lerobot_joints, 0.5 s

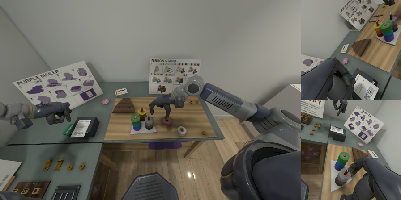R joints 59 77 -83 110 94 -64 -4, 413 -107 189, -16 12 -98, 57 82 0, 62, tips 15 8 124, 24 85 125, 6 85 126, -10 41 63, -22 40 57. L joints 78 57 -53 103 77 -95 -26, 433 349 211, 0 -1 -100, -82 57 -1, 0, tips 21 -44 80, 18 -48 124, 6 -44 75, -10 -40 66, -23 -38 59. Torso joints 580. Base. Camera 112 -12 641, 67 -10 -73, -15 -99 0
{"right_j1.pos": 58.5, "right_j2.pos": 77.1, "right_j3.pos": -83.2, "right_j4.pos": 109.7, "right_j5.pos": 93.9, "right_j6.pos": -64.3, "right_j7.pos": -3.7, "right_grip.pos": 65, "right_thumb_x.pos": 15.1, "right_thumb_y.pos": 7.8, "right_thumb_z.pos": 124.3, "right_index_x.pos": 24.3, "right_index_y.pos": 84.8, "right_index_z.pos": 125.3, "right_middle_x.pos": 6.4, "right_middle_y.pos": 85.4, "right_middle_z.pos": 125.6, "right_ring_x.pos": -9.7, "right_ring_y.pos": 40.9, "right_ring_z.pos": 63.1, "right_little_x.pos": -21.6, "right_little_y.pos": 39.5, "right_little_z.pos": 56.8, "left_j1.pos": 77.9, "left_j2.pos": 56.7, "left_j3.pos": -52.8, "left_j4.pos": 102.7, "left_j5.pos": 77.0, "left_j6.pos": -94.9, "left_j7.pos": -25.6, "left_grip.pos": 0, "left_thumb_x.pos": 21.3, "left_thumb_y.pos": -44.2, "left_thumb_z.pos": 80.1, "left_index_x.pos": 17.6, "left_index_y.pos": -47.6, "left_index_z.pos": 124.5, "left_middle_x.pos": 5.9, "left_middle_y.pos": -43.6, "left_middle_z.pos": 74.8, "left_ring_x.pos": -9.8, "left_ring_y.pos": -40.3, "left_ring_z.pos": 66.0, "left_little_x.pos": -22.7, "left_little_y.pos": -38.5, "left_little_z.pos": 59.4, "t1.pos": 580.1, "forward.pos": 0.0, "left.pos": 0.0, "turn_left.pos": 0.0}

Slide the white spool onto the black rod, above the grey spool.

{"right_j1.pos": 83.3, "right_j2.pos": 71.7, "right_j3.pos": -85.5, "right_j4.pos": 110.0, "right_j5.pos": 100.1, "right_j6.pos": -71.5, "right_j7.pos": -24.6, "right_grip.pos": 65, "right_thumb_x.pos": 15.2, "right_thumb_y.pos": 7.9, "right_thumb_z.pos": 124.3, "right_index_x.pos": 24.3, "right_index_y.pos": 85.0, "right_index_z.pos": 125.3, "right_middle_x.pos": 6.4, "right_middle_y.pos": 85.6, "right_middle_z.pos": 125.6, "right_ring_x.pos": -9.7, "right_ring_y.pos": 39.8, "right_ring_z.pos": 65.8, "right_little_x.pos": -21.6, "right_little_y.pos": 39.5, "right_little_z.pos": 59.1, "left_j1.pos": 77.7, "left_j2.pos": 56.8, "left_j3.pos": -52.8, "left_j4.pos": 102.5, "left_j5.pos": 77.0, "left_j6.pos": -94.9, "left_j7.pos": -25.6, "left_grip.pos": 0, "left_thumb_x.pos": 21.0, "left_thumb_y.pos": -43.9, "left_thumb_z.pos": 79.8, "left_index_x.pos": 17.6, "left_index_y.pos": -47.5, "left_index_z.pos": 124.7, "left_middle_x.pos": 5.9, "left_middle_y.pos": -43.6, "left_middle_z.pos": 74.7, "left_ring_x.pos": -10.2, "left_ring_y.pos": -40.5, "left_ring_z.pos": 65.6, "left_little_x.pos": -22.7, "left_little_y.pos": -38.5, "left_little_z.pos": 59.3, "t1.pos": 579.5, "forward.pos": -0.1, "left.pos": 0.0, "turn_left.pos": 0.0}
